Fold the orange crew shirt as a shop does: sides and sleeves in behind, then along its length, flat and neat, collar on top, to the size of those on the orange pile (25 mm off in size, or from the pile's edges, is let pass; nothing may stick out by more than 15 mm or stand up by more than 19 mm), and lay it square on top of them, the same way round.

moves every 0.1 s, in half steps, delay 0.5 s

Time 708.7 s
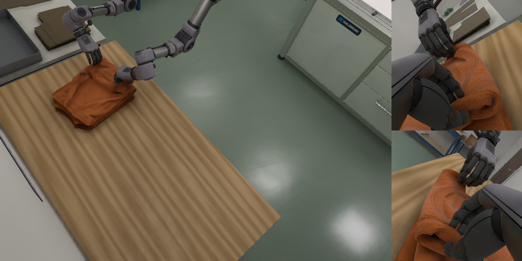C557 R414810544515598486570480432017t515530624i522563625m505561625r488560622l469562609e444772622 L456809513486599509585517450015t515468624i522437625m505440625r488437621l469438609e525774559

Rt500504500i500495500m500495500r501494500l501494500 Lt500495500i500505500m500506499r500504500l501504500
Rt500504500i500495500m500494500 Lt500494500i499506500m500507499r500504500l501504500
Rt500505500i499495500m500494500 Lt500493500i499506500r500505500l501504500
Rt500506500i499494499 Lt500497499i499508499r500505500l501504500
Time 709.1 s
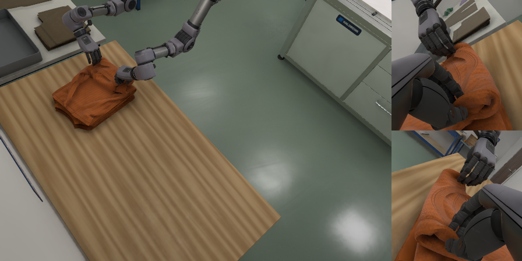C557 R414810544515598486570480432006t515535624i521558625m505555626r489553622l470555610e444772622 L456809513486599509585517450005t515464624i521442625m505446626r488442621l470443609e525774559

Ri499493498 Lt501488496r501506500l501504500
Rt501515495i499492497m500494496 Lt502476491i499513495m500509495
Rt503526490i499486495m500491495 Lt504465486i499516493m500511494
Rt504534484i499482492m500488493 Lt505461484i499518492m500513493
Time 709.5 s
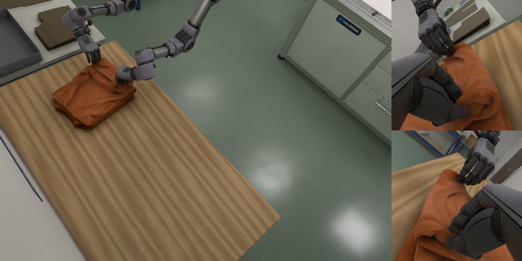C557 R414810544515598486570480432000t515536625i521553626m505550627r489548622l472549610e444772622 L456809513486599509585517450002t515464626i521445627m505449627r489447621l471448609e525774559

Rt504533485 Lm500513493
hold
hold
hold
